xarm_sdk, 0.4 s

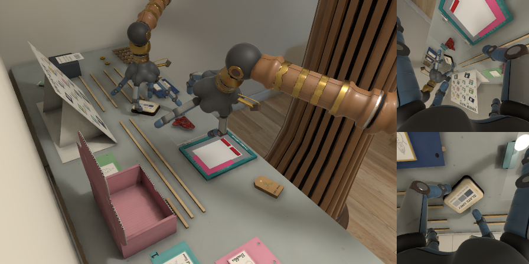R 593 -383 41, 0 0 -100, 73 69 0, 82, tips 0 -50 179, 146 0 157, 0 51 179, -140 0 163. L 564 -3 209, 0 -57 -82, -2 82 -57, 126, tips 0 73 179, 146 0 157, 0 -73 179, -146 0 157. Base. Camera 988 649 744, -42 -66 -62, -86 52 3
right.set_servo_cartesian([593.0, -383.0, 40.7, -179.9, -0.1, 133.4])
right.set_gripper_position(355)
right.move_thumb(0.0, -50.5, 179.0)
right.move_index(146.1, 0.0, 157.4)
right.move_middle(0.0, 50.8, 178.8)
right.move_ring(-139.9, 0.0, 162.8)
left.set_servo_cartesian([564.0, -3.5, 209.1, -145.1, -0.5, -179.0])
left.set_gripper_position(548)
left.move_thumb(0.0, 72.8, 178.9)
left.move_index(146.3, 0.0, 157.1)
left.move_middle(-0.1, -72.7, 178.8)
left.move_ring(-145.9, -0.1, 157.4)
base.move(0.0, 0.0, 0.0)

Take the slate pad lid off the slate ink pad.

right.set_servo_cartesian([592.5, -383.0, 22.0, -179.9, 0.0, 133.4])
right.set_gripper_position(356)
right.move_thumb(0.0, -50.0, 178.9)
right.move_index(146.0, 0.0, 157.4)
right.move_middle(0.0, 50.9, 178.7)
right.move_ring(-145.5, 0.0, 157.2)
left.set_servo_cartesian([564.2, -3.6, 208.9, -145.0, -0.5, -179.1])
left.set_gripper_position(549)
left.move_thumb(0.0, 73.0, 178.9)
left.move_index(146.2, 0.0, 157.2)
left.move_middle(-0.1, -73.1, 178.9)
left.move_ring(-146.2, -0.1, 157.1)
base.move(0.1, 0.0, 0.0)
